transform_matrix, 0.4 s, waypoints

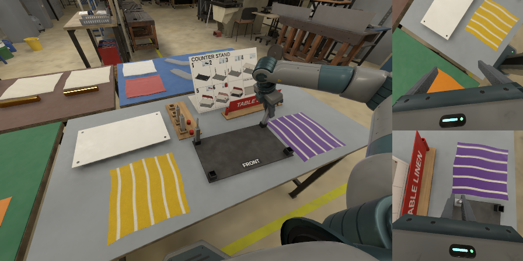R 557 -543 91, 1 -46 -89, -100 -1 0, 20. L 407 433 256, 24 -24 -94, -70 -71 0, 128. Base. Camera 130 -25 555, 66 -22 -72, -31 -95 0
right matrix: 0.004 -1.000 0.006 0.557 -0.889 -0.006 -0.458 -0.543 0.458 -0.003 -0.889 0.091; gripper: 0.020
left matrix: 0.670 -0.702 0.243 0.407 -0.659 -0.712 -0.241 0.433 0.342 0.001 -0.940 0.256; gripper: 0.128
base: 0.000 0.000 0.000

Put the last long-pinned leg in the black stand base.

right matrix: 0.005 -1.000 0.006 0.557 -0.890 -0.007 -0.456 -0.542 0.456 -0.003 -0.890 0.085; gripper: 0.000
left matrix: 0.670 -0.702 0.243 0.407 -0.659 -0.712 -0.242 0.433 0.343 0.002 -0.939 0.256
